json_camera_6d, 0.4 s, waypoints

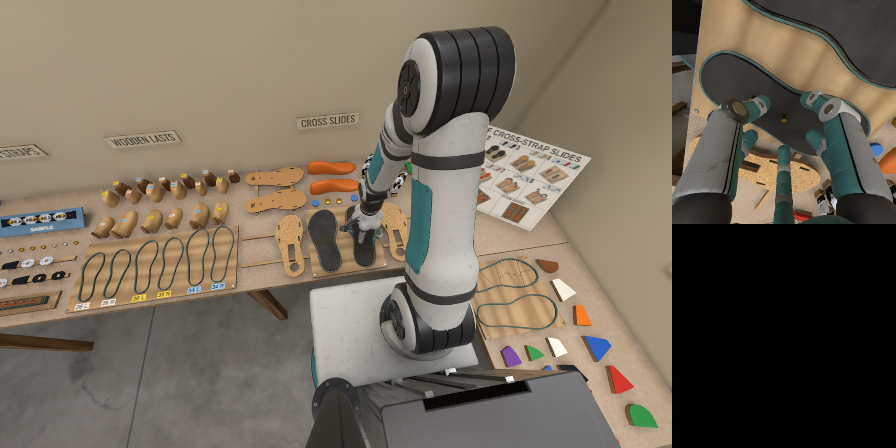R 103 25 904, 0 49 87, 34 -82 46, 59, tips 0 -39 153, 42 -13 154, 22 30 152, -22 30 152, -41 -13 154. Base. Camera 862, 0 -49 -87
{"arm": {"position": [0.103, 0.025, 0.904], "rotation": [-0.942, -0.294, 0.163, 0.337, -0.820, 0.463], "gripper": 0.059, "thumb": [0.000, -0.039, 0.153], "index": [0.042, -0.013, 0.154], "middle": [0.022, 0.030, 0.152], "ring": [-0.022, 0.030, 0.152], "little": [-0.041, -0.013, 0.154]}, "base": [0.000, 0.000, 0.000]}

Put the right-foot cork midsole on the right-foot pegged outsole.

{"arm": {"position": [0.104, 0.025, 0.904], "rotation": [-0.942, -0.294, 0.163, 0.337, -0.820, 0.463], "gripper": 0.158, "thumb": [0.000, -0.090, 0.147], "index": [0.111, -0.036, 0.131], "middle": [0.053, 0.073, 0.147], "ring": [-0.053, 0.073, 0.147], "little": [-0.110, -0.036, 0.131]}, "base": [0.000, 0.000, 0.000]}
